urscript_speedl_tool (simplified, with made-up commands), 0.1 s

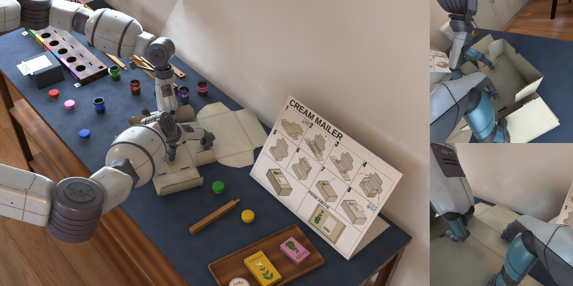R -95 1301 1257, -6 98 18, 88 -3 48, 102, tips 21 -4 153, 30 118 155, 7 118 153. L -186 1288 1402, -9 96 26, -33 -27 91, 29, tips 22 -25 136, 24 -94 138, 9 -54 93. Base. Camera 1324, 0 71 70, 100 0 0

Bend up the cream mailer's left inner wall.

right: speedl(in_tool([0.000, 0.000, 0.000, 0.00, 0.00, 0.00]), a=5)
right: rq_move(41)
right: set_thumb([0.000, 0.000, 0.000])
right: set_index([0.000, 0.000, 0.000])
right: set_middle([0.000, 0.000, 0.000])
left: speedl(in_tool([0.002, 0.071, -0.012, 0.51, 0.03, 0.01]), a=5)
left: rq_move(191)
left: set_thumb([0.000, 0.000, 0.000])
left: set_index([0.000, 0.000, 0.000])
left: set_middle([0.000, 0.000, 0.000])
set_base([0.000, 0.000, 0.00])
